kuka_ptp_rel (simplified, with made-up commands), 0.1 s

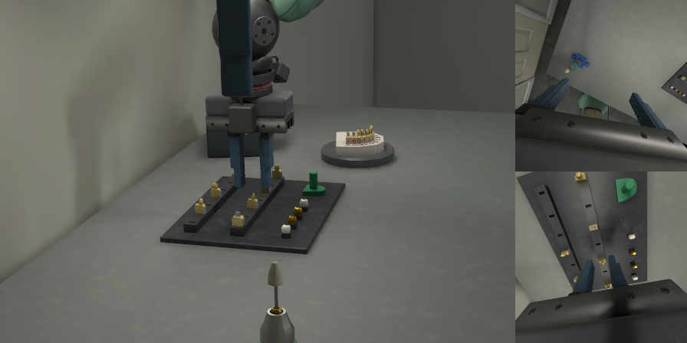R joints -51 131 30 102 111 -59 -39, 768 -425 61, -1 0 -100, -96 29 1, 27. L joints 108 33 -90 97 -74 97 -115, 773 71 319, 0 0 -100, 0 -100 0, 110. Torso joints 606. Base. Camera 762 698 437, 0 -95 -31, -100 1 -4

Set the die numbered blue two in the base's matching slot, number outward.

R: PTP_REL {A1 -0.32, A2 0.03, A3 -0.13, A4 0.15, A5 -0.57, A6 0.77, A7 0.40}
